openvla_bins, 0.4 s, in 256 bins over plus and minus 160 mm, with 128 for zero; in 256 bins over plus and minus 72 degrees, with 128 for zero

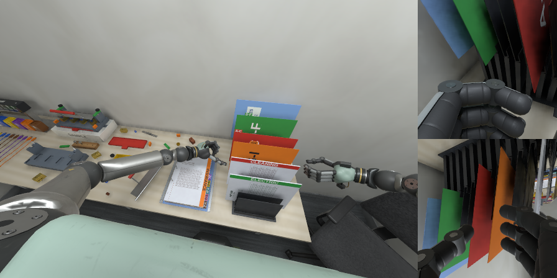R 468 126 648, -74 -10 67, -57 63 -53, 31, tips 0 -26 145, 23 23 147, 0 23 147, -23 23 146. L 63 53 800, 86 -9 50, 31 87 -37, 55, tips 0 94 133, 23 22 98, 0 22 98, -23 22 98. Base. Head 10 50. Camera 797, 0 -64 -77

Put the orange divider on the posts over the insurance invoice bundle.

128 125 130 128 128 128 64 128 128 128 128 128 128 128 128 128 128 128 128 128 128 128 128 128 128 110 128 128 128 128 128 128 128 128 128 128 128 128 128 128 128 128 128
